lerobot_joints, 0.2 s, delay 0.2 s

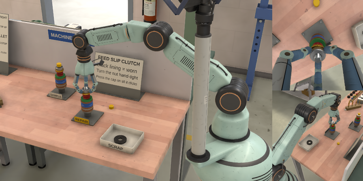R joints -38 48 55 -3 73 -115, 516 398 160, 0 1 -100, -89 45 0, 34, tips 0 -24 146, 22 12 146, -21 14 146. Torso joints 308. Base. Camera -838 962 1000, 73 -46 -50, -52 -85 1
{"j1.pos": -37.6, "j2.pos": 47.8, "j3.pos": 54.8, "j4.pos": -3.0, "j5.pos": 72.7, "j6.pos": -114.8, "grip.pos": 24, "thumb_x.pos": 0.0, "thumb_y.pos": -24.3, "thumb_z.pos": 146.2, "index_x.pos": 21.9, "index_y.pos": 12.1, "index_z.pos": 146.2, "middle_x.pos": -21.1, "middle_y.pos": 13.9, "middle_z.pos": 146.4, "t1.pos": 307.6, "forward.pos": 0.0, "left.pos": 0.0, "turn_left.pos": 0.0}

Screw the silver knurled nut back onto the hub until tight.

{"j1.pos": -37.6, "j2.pos": 47.6, "j3.pos": 55.2, "j4.pos": -3.0, "j5.pos": 72.3, "j6.pos": -64.2, "grip.pos": 13, "thumb_x.pos": 0.0, "thumb_y.pos": -5.7, "thumb_z.pos": 138.1, "index_x.pos": -0.1, "index_y.pos": 0.9, "index_z.pos": 134.2, "middle_x.pos": 0.0, "middle_y.pos": -2.2, "middle_z.pos": 134.4, "t1.pos": 307.6, "forward.pos": 0.1, "left.pos": 0.0, "turn_left.pos": 0.0}
